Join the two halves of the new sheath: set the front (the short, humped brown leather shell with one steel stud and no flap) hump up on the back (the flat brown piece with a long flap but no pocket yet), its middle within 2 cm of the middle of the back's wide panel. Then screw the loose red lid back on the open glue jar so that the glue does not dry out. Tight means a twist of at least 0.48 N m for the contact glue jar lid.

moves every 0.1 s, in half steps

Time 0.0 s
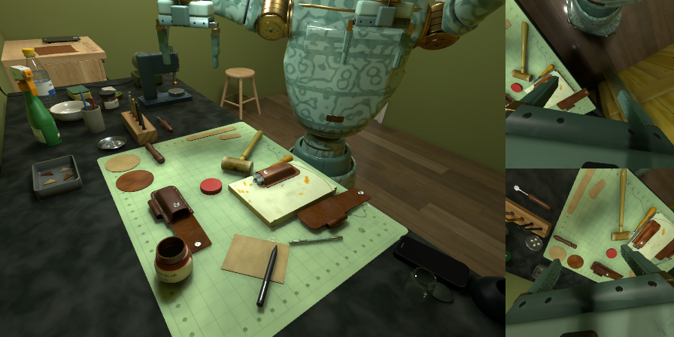C534 R465543420500600501599500484110e441503486 L572540423501600500599499484110e643477409

L501500501500500500460
R501498501 L497504500500502500460
R501498501 L491510495500504500461
L482522490500508500500
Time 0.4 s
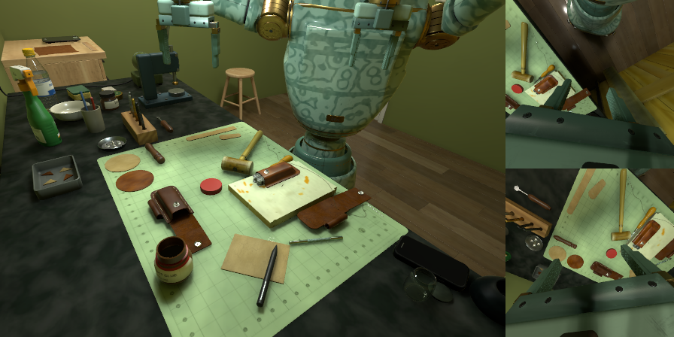C534 R465543420500600501599500484110e441503486 L571541422501600500598499482064e642478408

L472534483500514500500
L457548476500520500500
L446562468499524501500
L438568464499526501500
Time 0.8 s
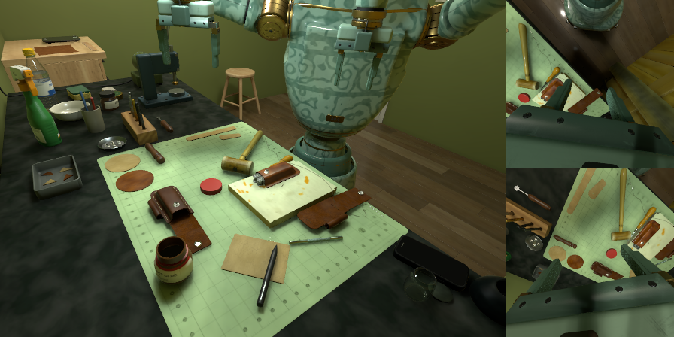C534 R465543420500600501599500484110e441503486 L561553416501600501594499467064e633487403

L433570462499528501500
L430570459499528501500
L428570458499528501500
L428570458499528501500
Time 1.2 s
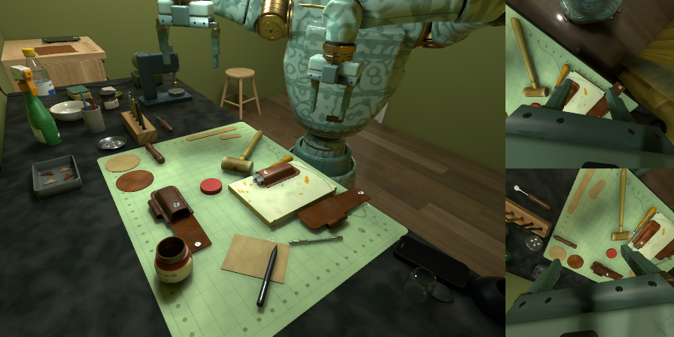C534 R465543420500600501599500484110e441503486 L546568407501600501585500448064e619502399

L428568458499530501500
L428558458499530501500
L430544459497528503500
L434532463497526503500
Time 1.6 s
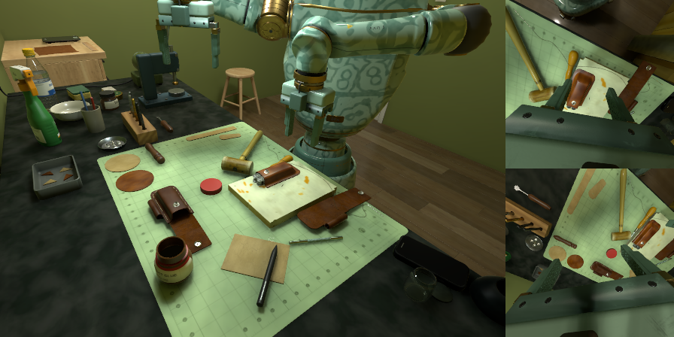C534 R465543420500600501599500484110e441503486 L533579399501600501574500432064e604516401

L441522467499526501500
L454514473499522501500
L465512479497516503500
L478510486497510503500
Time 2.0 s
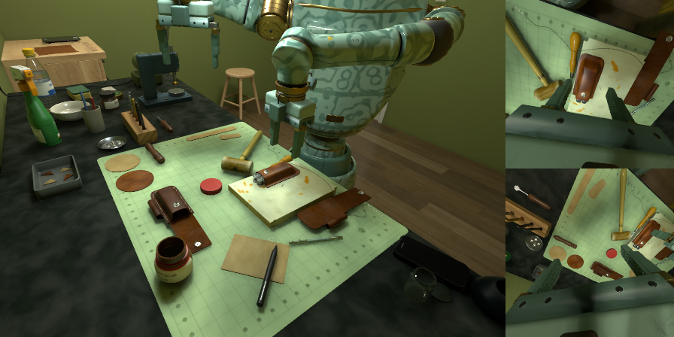C534 R465543420500600501599500484110e441503486 L522584392500600501561500421064e593523407

L488510492499506501500
L496508496
L499506501
hold
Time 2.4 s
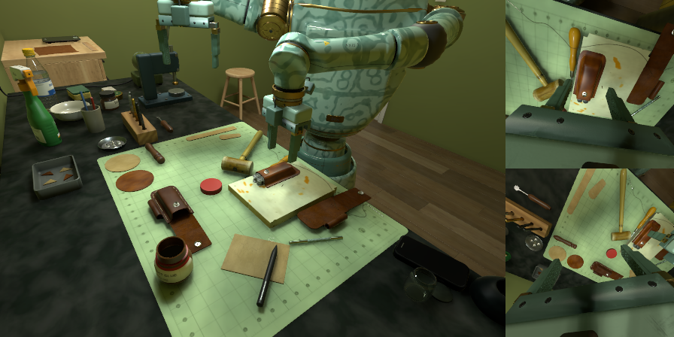C534 R465543420500600501599500484110e441503486 L521586392500600500560500420064e591525408

hold
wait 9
L499504501
L497514503
L497526503
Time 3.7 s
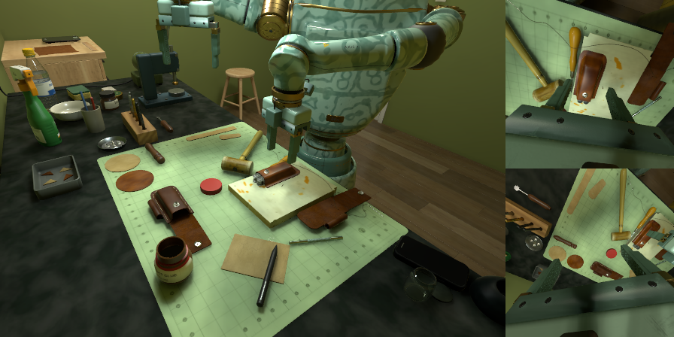C534 R465543420500600501599500484110e441503486 L520587392500600500560500420064e590525408

L497534503
L499536501
L499536501
L499528501
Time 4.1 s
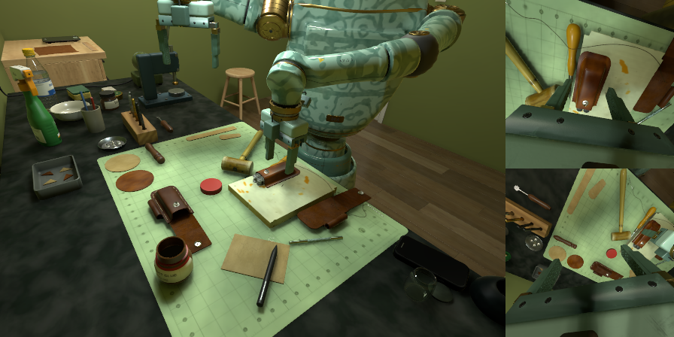C534 R465543420500600501599500484110e441503486 L520595392500600500560500420064e589530410

L500518500
L501508501
L501502501
hold
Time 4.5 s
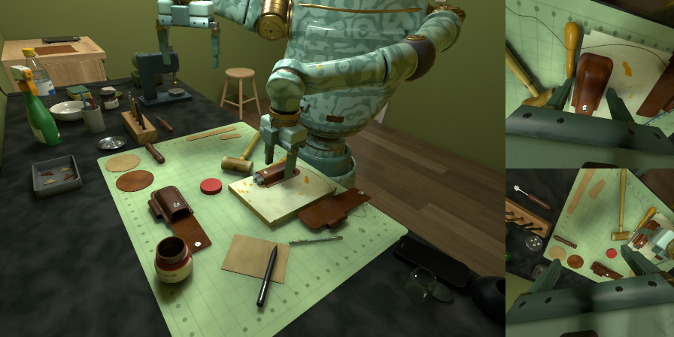C534 R465543420500600501599500484110e441503486 L520598392500600500560500420064e589532410

L500498500500500500468
hold
hold
hold
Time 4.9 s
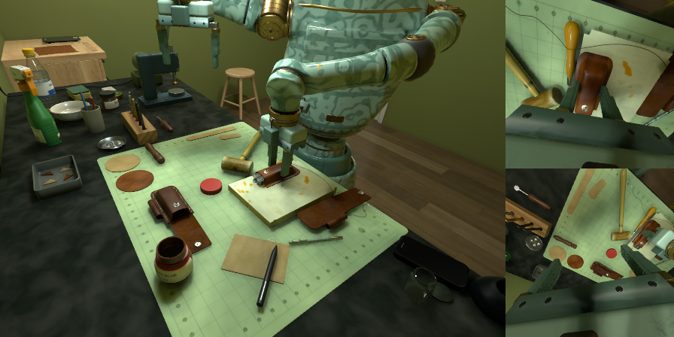C534 R465543420500600501599500484110e441503486 L520598392500600500560500420038e589532410

hold
hold
R501498501500500500460 L501488501
R500500500500496500460 L501476501
R503502497503490500462e499506489 L501466501
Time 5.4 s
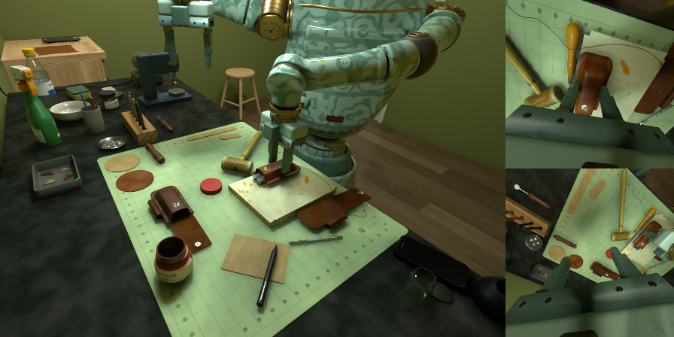C534 R465543420500600501599500486068e441503486 L520595392500600500560500420038e589531410

R505504494506484500500 L500460500
R506510490507476501500e503502473 L500462500500502500500
R508514488508466499500e504502469 L503470500500506500500
R509520484511456499500 L505484497500516500500
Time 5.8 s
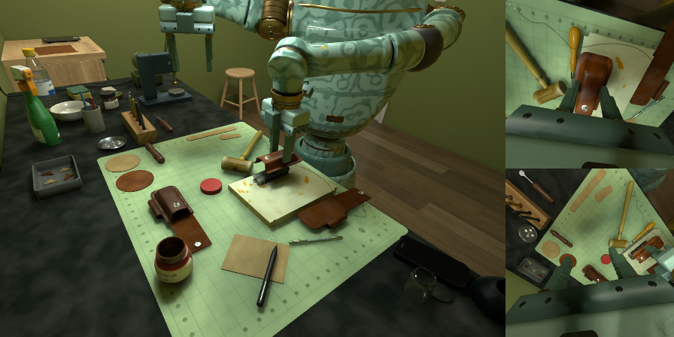C534 R466545417500600507600500507068e441503481 L520587392500600500557500418038e590526409

R511524478514450502500 L509494492500530500500
R513532474514444505500 L515498486500546500500
R512536471515440508500 L520500483499562499500
R512540468515438508500 L523500480499578499500
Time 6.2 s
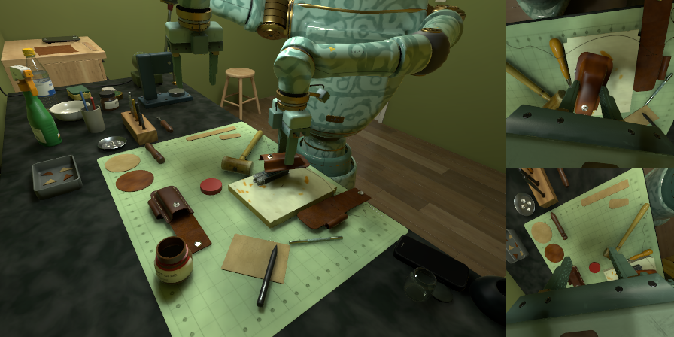C534 R469553411490598517588500548068e444502470 L523587389500600500521500402038e593528407

R511544467513438509500 L528498474499588499500
R511546467513440512500 L531498471500594500500
R512544465512440513500 L532498470500596500500
R512544462509438514500e521516452 L533500468500598500500
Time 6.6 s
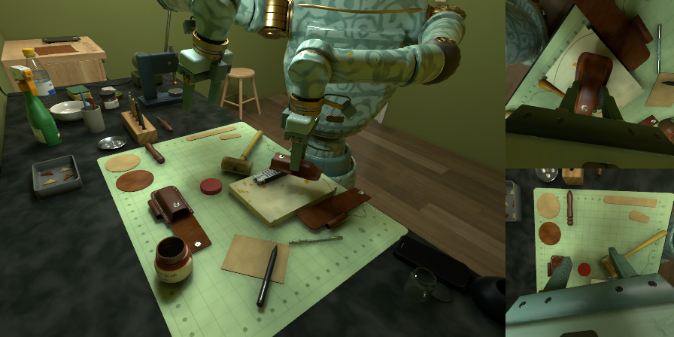C534 R471563403474595519557499582068e449505457 L530587382500600500452500412038e599532404

R509544463507438514500e519522458 L533500468499598499500
R509544463505440515500e516536461 L535500470499596499500
R510544461504440517500e514540467 L535498470500598500500
R513544458501438517500 L533498468500598500500
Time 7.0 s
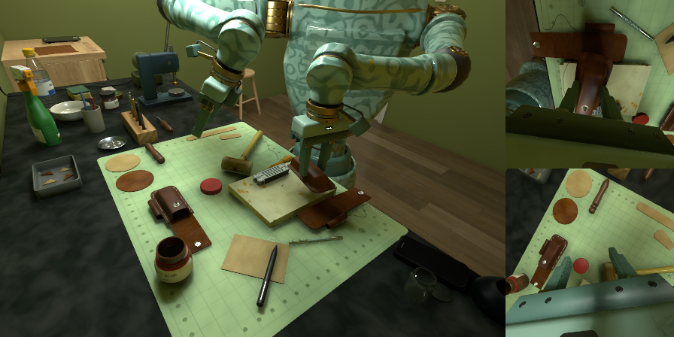C534 R473573395457590507514499599068e453512448 L538587375500600501406500467038e604535402

R515544459500438518500 L533498468497598500500
R513544461498440517500e505558488 L532500470497598500500
R510542461497440516500 L534500471500596500500
R509540465495446514500 L530498473500592500500
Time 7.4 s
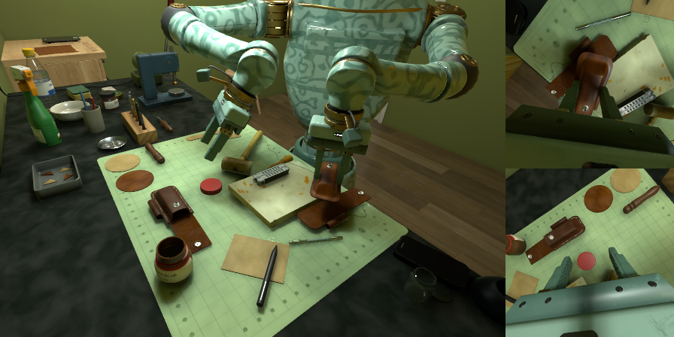C534 R476583386448584484469499595068e454523445 L545587369500600500407500538038e609539401

R510536471494452513500 L526500477499586499500
R510532477492462509500 L520504483499570499500
R507526483493470507500 L515510486500554500500
R505520488496480504500 L511514491500538500500
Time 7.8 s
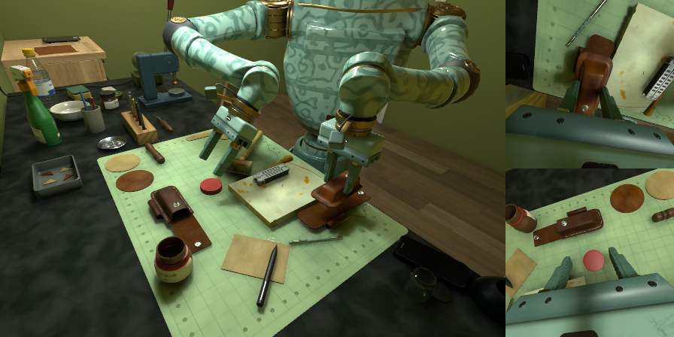C534 R478590381449579467445499584068e454531447 L549589365500600500436500577038e611541401

R501516493497488503500 L507518495500522500500
R500510497 L504516498500510500500
R500506500 L500512500
hold
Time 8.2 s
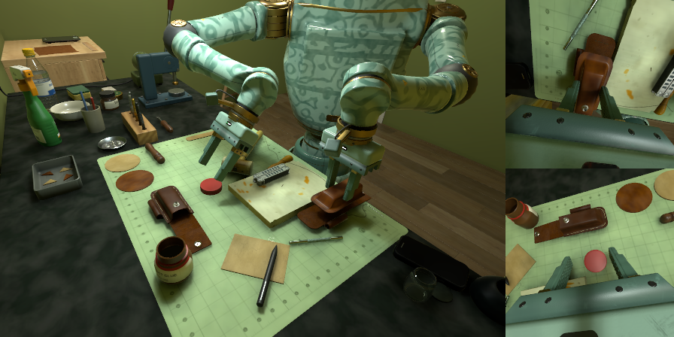C534 R478592380450579465442500582068e454533447 L549592364500600500442500581038e611543401

L500500503
hold
hold
L500498500
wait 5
R500498503
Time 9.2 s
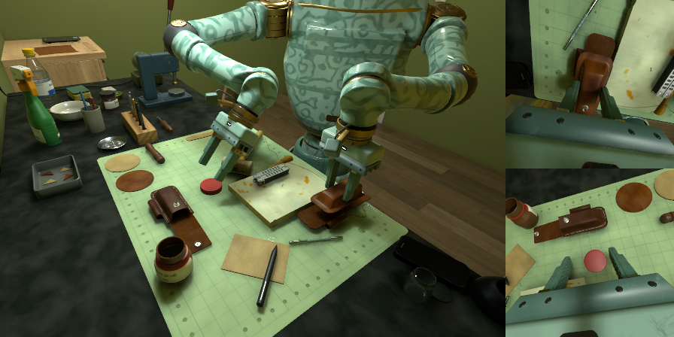C534 R478592380450579465442500582068e454533447 L549592364500600500441500581038e611544401

hold
hold
hold
L496502499
R499500504 L490504496
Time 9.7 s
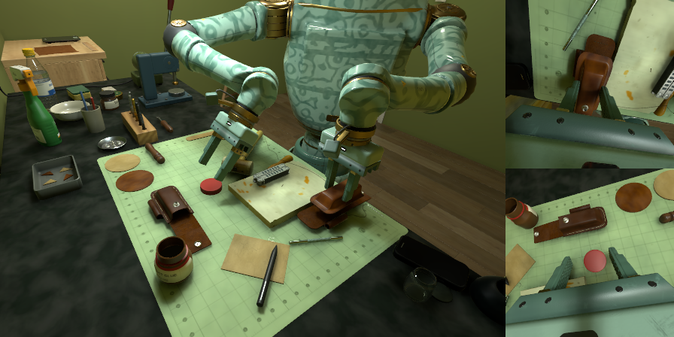C534 R478592381450579465442500582068e453533447 L549593364500600500441500581038e610543401

R496504504 L484510491
R496512504 L478514489
R496520504 L477516487
R497524503 L480516490497502500500
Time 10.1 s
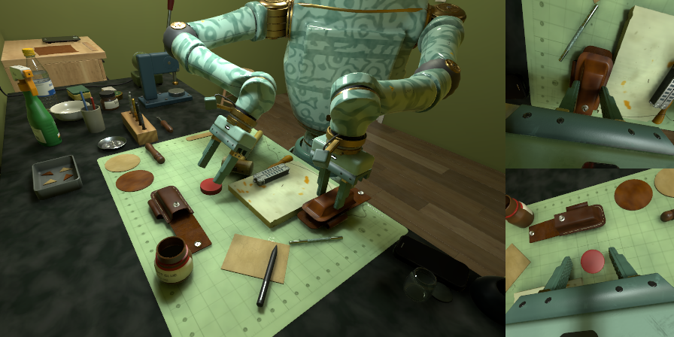C534 R477595382450579465442500582068e453534448 L544596361500600501441500581038e603542404

R500526503 L487514494
R501528501 L494512498
R501526501 L499512499
R499522501 L500512500
